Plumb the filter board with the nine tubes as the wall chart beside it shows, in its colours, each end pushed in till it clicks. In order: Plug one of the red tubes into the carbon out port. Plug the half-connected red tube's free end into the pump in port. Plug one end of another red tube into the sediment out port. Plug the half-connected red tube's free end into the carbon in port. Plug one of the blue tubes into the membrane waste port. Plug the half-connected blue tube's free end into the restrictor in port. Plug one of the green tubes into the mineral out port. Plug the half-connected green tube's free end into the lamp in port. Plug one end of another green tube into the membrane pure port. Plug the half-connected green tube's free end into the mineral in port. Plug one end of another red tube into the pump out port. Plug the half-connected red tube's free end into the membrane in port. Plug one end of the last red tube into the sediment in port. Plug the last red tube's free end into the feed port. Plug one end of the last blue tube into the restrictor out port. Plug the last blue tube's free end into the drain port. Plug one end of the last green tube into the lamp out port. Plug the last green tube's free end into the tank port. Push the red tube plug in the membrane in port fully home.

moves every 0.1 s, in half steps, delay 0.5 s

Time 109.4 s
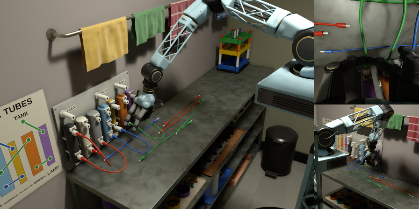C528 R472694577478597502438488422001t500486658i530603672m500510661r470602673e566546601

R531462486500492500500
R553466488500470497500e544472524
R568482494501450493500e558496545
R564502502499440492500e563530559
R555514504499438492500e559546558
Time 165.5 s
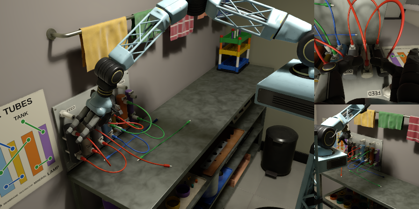C528 R437656505471595515431491428017t500479658i530623659m500519660r470621660e537536555

R606556468483572492500e500478470
R600562469484570495500e498472453
R593566471484570498500e499462433
R587570479483570499500e499458410
R575566495483570502500e499468423
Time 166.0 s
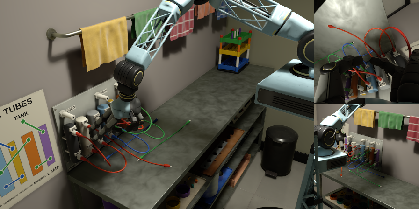C528 R465663497487598517403491478016t500479658i530623658m500519660r470624658e540526551

R564560509486568505500e498486450
R554556522488564506500
R545550530488558506500
R537544534489556507500
R529540535493552509500
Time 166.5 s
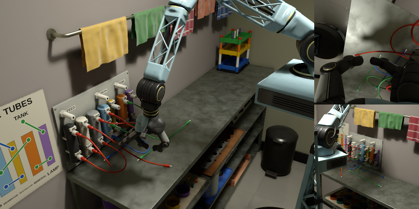C528 R489681491495600507411492545016t500479658i530623658m500519660r470623658e539517532

R520532530495544509500
R514526524497536508500
R512524524498534506500
R510522523498534506500
R505518519498530506500
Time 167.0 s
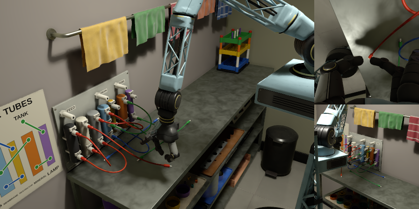C528 R500695499490600501449494586016t500479658i530623658m500519660r470623658e538516516

R501512511499518504500
R501504506
R502500501502502501500
hold
hold
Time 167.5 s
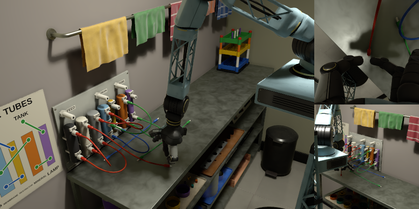C528 R503701505484599501482496598016t500480658i530623658m500519660r470623658e537520494

R488516503499498507500
R475532503497496513500
R474536498498494516500
R480534500498494519500
R489528501498496516500
